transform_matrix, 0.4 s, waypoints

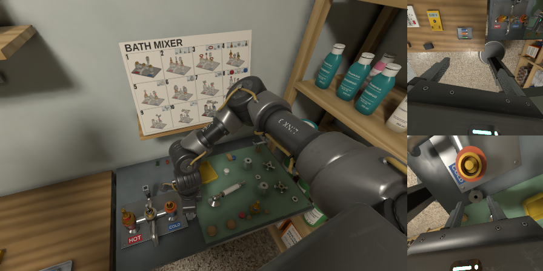R 442 -142 71, 1 1 -100, 93 -36 0, 53. L 400 271 531, 0 0 -100, -39 -92 0, 110. Base. Head -27 43. Camera 124 -38 767, 65 -33 -69, -46 -89 0
right matrix: 0.363 0.932 0.008 0.442 0.931 -0.363 0.015 -0.142 0.017 0.002 -1.000 0.071; gripper: 0.053
left matrix: 0.920 -0.391 -0.001 0.400 -0.391 -0.920 -0.002 0.271 0.000 0.002 -1.000 0.531; gripper: 0.110
base: 0.000 0.000 0.000
head: -0.476 0.758

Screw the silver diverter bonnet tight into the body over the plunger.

right matrix: 0.308 0.952 0.002 0.442 0.952 -0.308 0.002 -0.145 0.003 0.001 -1.000 0.016
head: -0.474 0.758
